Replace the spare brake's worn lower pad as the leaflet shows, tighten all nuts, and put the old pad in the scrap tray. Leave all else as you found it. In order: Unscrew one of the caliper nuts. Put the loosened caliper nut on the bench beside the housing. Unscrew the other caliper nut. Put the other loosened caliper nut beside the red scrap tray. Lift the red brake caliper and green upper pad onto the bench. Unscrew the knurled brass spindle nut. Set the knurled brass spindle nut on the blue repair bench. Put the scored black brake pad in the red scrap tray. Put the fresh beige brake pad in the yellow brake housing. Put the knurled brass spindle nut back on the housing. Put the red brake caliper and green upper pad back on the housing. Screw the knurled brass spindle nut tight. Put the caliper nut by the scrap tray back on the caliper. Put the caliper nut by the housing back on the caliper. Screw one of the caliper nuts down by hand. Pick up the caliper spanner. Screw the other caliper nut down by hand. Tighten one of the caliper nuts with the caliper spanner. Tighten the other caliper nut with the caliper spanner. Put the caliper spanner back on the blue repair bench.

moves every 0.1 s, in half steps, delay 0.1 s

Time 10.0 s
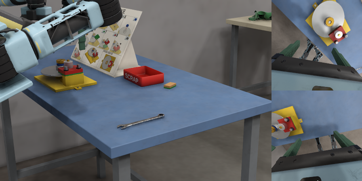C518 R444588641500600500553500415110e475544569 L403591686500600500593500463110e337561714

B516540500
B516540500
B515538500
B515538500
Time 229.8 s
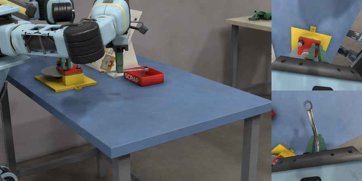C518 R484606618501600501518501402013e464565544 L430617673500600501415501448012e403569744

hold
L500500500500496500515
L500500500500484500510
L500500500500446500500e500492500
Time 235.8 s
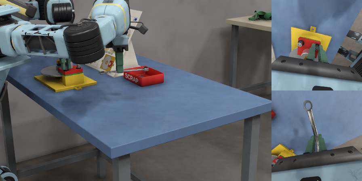C518 R484606618501600501518501402013e464565544 L430617673500600501415501448012e403568744

L500498500500500500500
hold
L500498500500500500514
L500498500500496500510
L500500500500484500500
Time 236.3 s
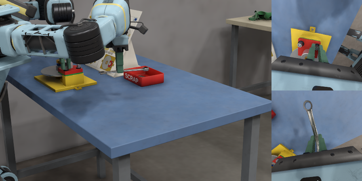C518 R484606618501600501518501402013e464565544 L430617673500600501414501449019e403568744

L500502500500446500500
L500500500500406500500
L500500500500388500500e501490498
L500500500500386500500
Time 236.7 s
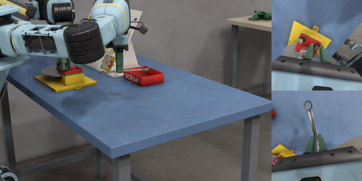C518 R484606618501600501518501402013e464565544 L430617673500600501439501421022e403568744

L500500500500384500500
L500500500500384500500
L500500500500384500500e499492502
L500500500500386500500
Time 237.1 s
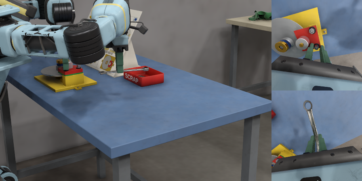C518 R484606618501600501518501402013e464565544 L430617673500600501521501402022e403567744

L500500500500386500500
L500500500500384500500e499492502
L499500502500384500500
L498500499500386500500
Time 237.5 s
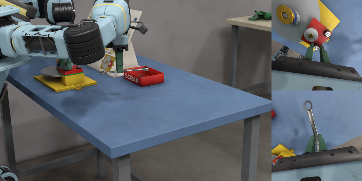C518 R484606618501600501518501402013e464566545 L430617673500600501593500463022e403565744

L500498500500384500500e499488497
L500500500502384501500
L500500500500386500500
L498502499500386500500e499492502
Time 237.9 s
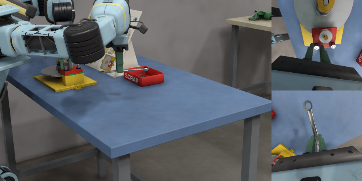C518 R484606618501600501518501402013e464565544 L430617673500600501593500537022e402563744

L500500500500384500500
L500500500500384500500
L500498500500384500500e498486499
L500500500500386500500
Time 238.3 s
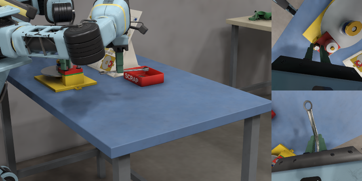C518 R484606618501600501518501402013e464566544 L430617673500600501532499595022e402562744

L500500500500384500500
L500502500500384500500e498484499
L500500500501384498500
L500500500500392500500
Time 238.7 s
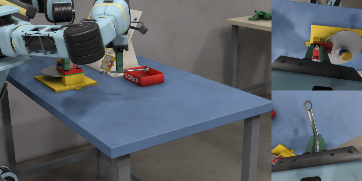C518 R484606618501600501518501402013e464565544 L430617673500600501449499586022e402559744

L500500500500434500500
L500500500500474500500
L500500500
hold
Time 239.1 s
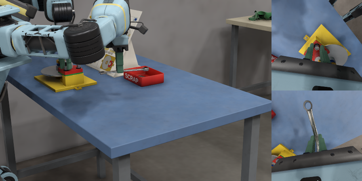C518 R484606618501600501518501402013e464565544 L430617673500600501413499549022e402557744

L500500500500502500478
hold
hold
hold
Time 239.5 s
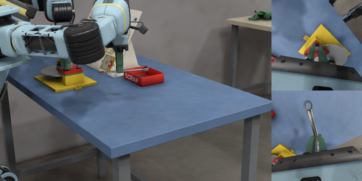C518 R484606618501600501518501402013e464565544 L430617673500600501413499549012e402557744

L500500500500508500500
L500500500500546500500
L500500500500586500500e501504498
Re500502500 L501500498500606500500
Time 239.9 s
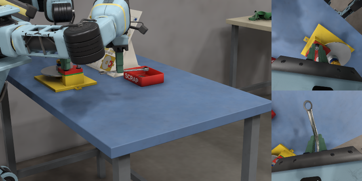C518 R484606618501600501518501402013e464565544 L430617673500600501434499575012e402558744

L503500499500610500500
L503500499500610500500
L503500499500608500500e500504500
L503500499499610502500
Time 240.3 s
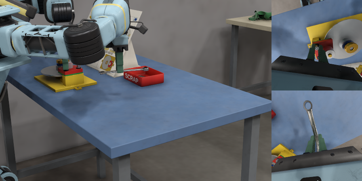C518 R484606618501600501518501402013e464565544 L430617673500600501510499600012e402561744

L501500498499610502500
L501500498500610500500
L501500498500610500500
L501500498500610500500e502502496
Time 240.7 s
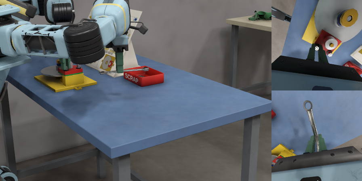C518 R484606618501600501518501402013e464565544 L430617673500600501573499568012e402563744

L501500498500610500500
L501500498500610500500
L501500498500610500500
L501500498500610500500
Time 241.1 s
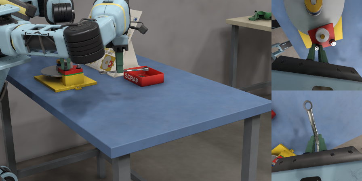C518 R484606618501600501518501402013e464565544 L430617673500600501600500493012e402564744

L501500498500610500500
L501498498499610502500e501500498
L501498498499610502500
L501498498500610500500
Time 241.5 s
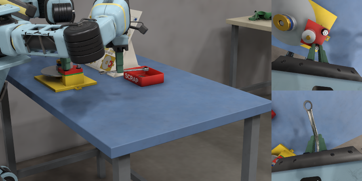C518 R484606618501600501518501402013e464565544 L430617673500600501563501422012e403566744

L501498498500606500500
L501498498500584500500
L501498498500556500500
L501498498500530500500
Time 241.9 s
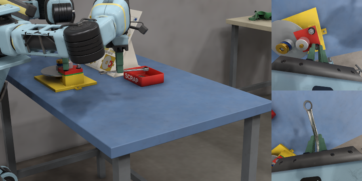C518 R484606618501600501518501402013e464565544 L430617673500600501501501400012e403567744

hold
L498498499
hold
L498498499500502500514
L498498499500502500510
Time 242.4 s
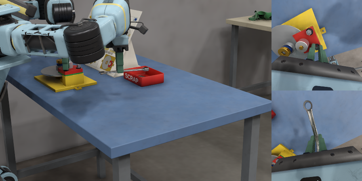C518 R484606618501600501518501402013e464565544 L430617673500600501493501400012e403568744

hold
hold
R499500502
R493500516500494500500 L500494500
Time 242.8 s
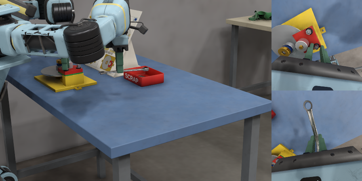C518 R484606618501600501518501402013e464565544 L430617673500600501493501400022e403568744

R486500533500488500500 L500482500
R476500559500482500500 L502468501
R467498580500476500500 L499460508500494500500
R462498592500470500500 L487454536500458500500e480468531
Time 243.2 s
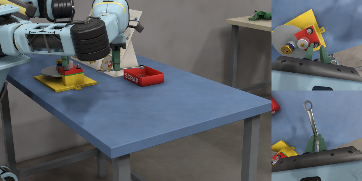C518 R480606627500600501528501404013e467565550 L430612673500600501493501400022e403566744

R460500596500470500500e541492586 L472454569500420500500e458462560
R457500597500470500500e537488590 L462462591500400500500e439468580
R459498598500470500500e532488597 L458474600500396500500e426476585
R460500596500470500500e526494601 L458484602500396500500
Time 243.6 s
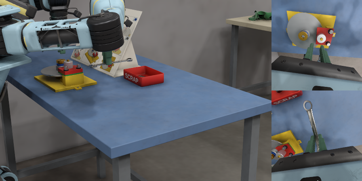C518 R471606648500600500549500413013e476563569 L423603688500600501550501413022e394559755

R460500596502468501500e518492598 L458484602500396500500
R458500595502468501500 L457484603502396501500
R461500594501470498500 L458484602502398501500
R460498596501470498500 L458484602500398500500
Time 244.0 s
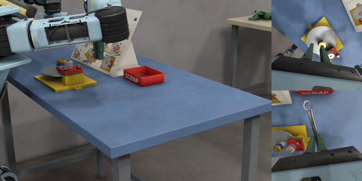C518 R462606669500600501568500427013e480561591 L414600710501600501596500474022e375556771

R460500596500470500500 L458484602500398500500e390492546
R462500592502470501500 L457484599500400500500e393492534
R464504587503472499500 L461484594500404500500e402498525
R469512571501476498500 L467488580502418501500e418504519
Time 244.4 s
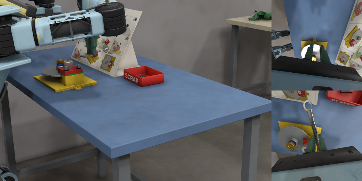C518 R453606689500600501583500444013e478561614 L404596731501600501588499547022e351554781

R476522555500480500500 L474490565502434501500e437500509
R489536530 L481494544500454500500
R498542510 L488494527500472500500
R501536498 L494498513502486501500
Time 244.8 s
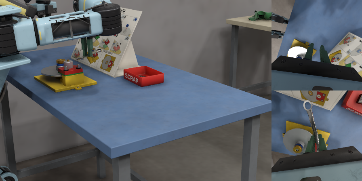C518 R449612699500600500589500454013e475563626 L399594744501600501559499580022e336555784

R502524496
R501510498
R500504500500498500500
hold
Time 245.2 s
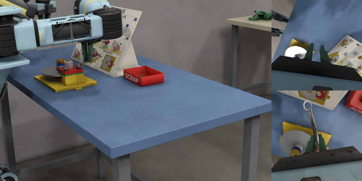C518 R449617699500600501589500454013e475566626 L398594745500600502556499583022e334555784

hold
hold
R495498496500496500500
R491496490498494499500
R491496485
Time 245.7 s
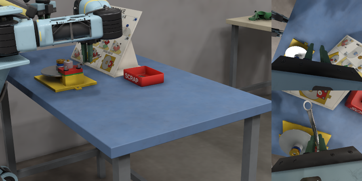C518 R448617698500600501590500456013e475566626 L398594745500600502556499583022e335555784

R495498482500498500500
R497500481
R496500483499500502500
R498500490
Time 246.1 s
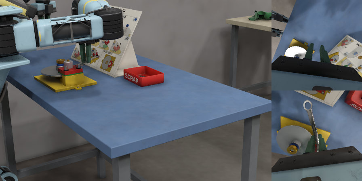C518 R447616695500600500590500457013e476566623 L398594745500600502556499583022e335555784

hold
hold
R515500491500530500500
R528500482500560500500e508490471
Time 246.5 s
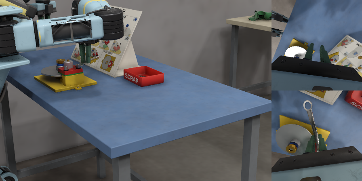C518 R448616694500600500589500455013e476566622 L398594745500600502556499583022e335555784

R533500471500578500500
R531500463498588499500
R528500456498592499500
R522500451498592499500
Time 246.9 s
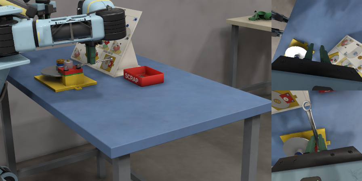C518 R454616688500600501551501414013e478565616 L398594745500600501556499583022e334555784

R513500447498592499500
R504500445496590500500
R498500451496576500500e504490460
R492500457495560502500
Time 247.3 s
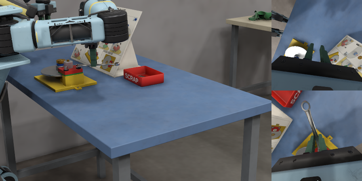C518 R457616680501600502490502401014e480565606 L398594745500600501556499583022e334555784

R493500471495536502500 L499498497
R494500480
R494500484495508502500
hold
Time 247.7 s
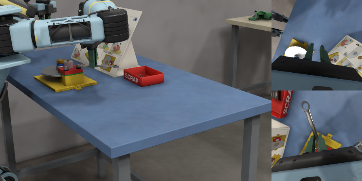C518 R456616677501600502472503404014e480564602 L398594745500600501556499583022e335555784

R495500487495504502500
R498500495495490502500
R500500504495478502500
R510500507497482501500
R522500505
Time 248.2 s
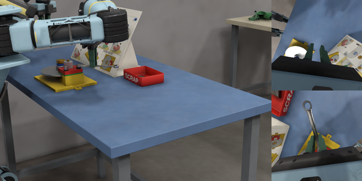C518 R456616677500600501479501402013e480564604 L398594745500600502556499583022e335555784

R526500500
R524498500
R515490500
R504480502
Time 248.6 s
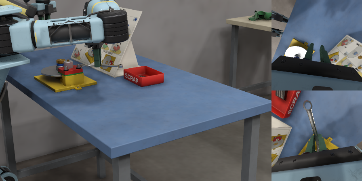C518 R461616678500600500483500401013e480565603 L398594745500600502556499583022e335555784

R499468502
R495458498
R472460479500506500500
R450470460500512500500e498476479
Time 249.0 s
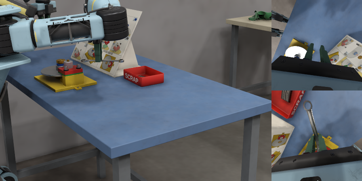C518 R461609678500600501483501402013e480561602 L398594745500600502556499583022e335555784

R445496456500512500500
R456518466499510502500
R476536481499506502500
R492544494
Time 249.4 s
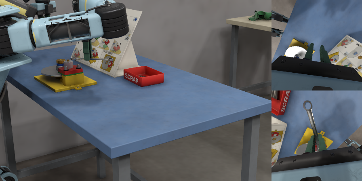C518 R451608670500600501475501403013e480560598 L398594745500600502556499583022e335555784

R498536499
R500524500
R500512500
hold
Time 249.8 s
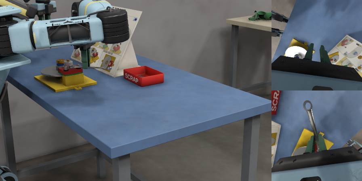C518 R450616669500600500474500403013e481564598 L398594745500600502556499583022e335555784

hold
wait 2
R495498502
R488500501
R484500502
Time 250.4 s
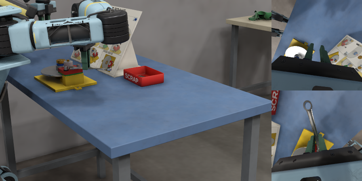C518 R450616669500600500474500403013e481564598 L398594745500600502556499583022e335555784

R482500501
R482498501
R479500502
R488500501
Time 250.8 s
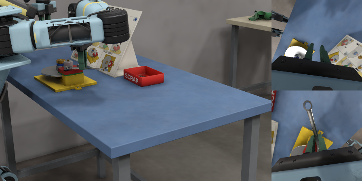C518 R446616669500600500474500403013e481564600 L398594745500600502556499583022e335555784

R497500501500500500500
hold
hold
R494498484500530500500e500490485
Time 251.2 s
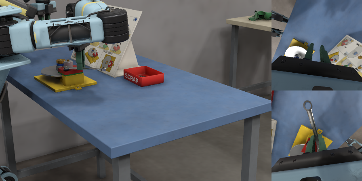C518 R445616669500600500475500403013e480564601 L398594745500600502556499583022e335555784

R487498470500562500500
R479498463500578500500
R471500461499586502500
R462500466499590502500e499488487
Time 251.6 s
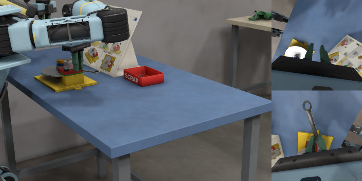C518 R442616664501600501436501423013e481563597 L398594745500600501556499583022e335555784

R456498470498592504500e497482497
R449498478498592504500
R445498485498590504500
R450498494498574504500
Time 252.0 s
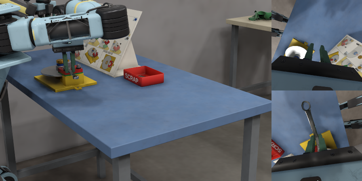C518 R435616658502600501403502478014e480560596 L399594745500600501556499583022e334554784

R459498499499558506500
R470498500499536506500e498492514
hold
hold
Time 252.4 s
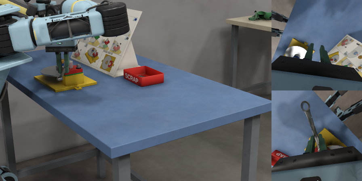C518 R430616657502600500400502510014e480558600 L399594745500600502556499583022e335555784

R484498502
R486498503500504504500
R495498502500490504500
R503498499500478504500
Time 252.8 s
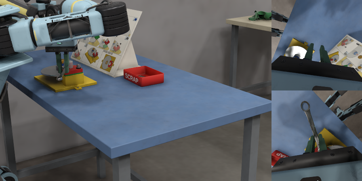C518 R430616657502600500400502509014e480558600 L399594745500600502556499583022e335555784

R508500491501482503500
R509500480
R507500475
R506498476
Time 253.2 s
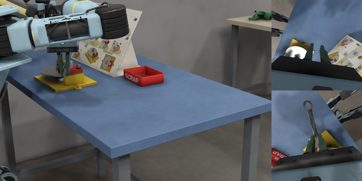C518 R432616655500600501400500499013e480560595 L398594745500600502556499583022e334555784

R502490486
R502480496
R502468501
R507460499499496502500
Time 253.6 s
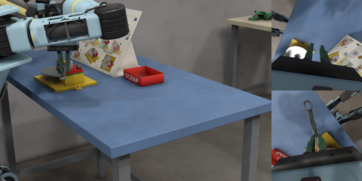C518 R432614652500600500400500498013e480559591 L398594745500600502556499583022e335555784

R542476490499476502500
R581496479500456500500e493516427
R601508468500446500500e487526416
R600510461501442498500e482524416
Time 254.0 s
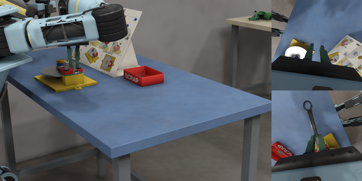C518 R444610649499600500403499476013e479559582 L398594745500600502556499583022e335555784

R593508451501442498500e476522420
R590508443498442499500e474518421
R587508436498442499500e469518421
R583508430500440500500e464516423
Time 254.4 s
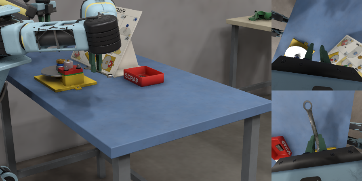C518 R467612636499600500425499434013e473565560 L398594745500600501556499583022e335555784

R574506425501442498500e461510430
R570506419499442497500
R564508414498442499500
R559506410500440500500
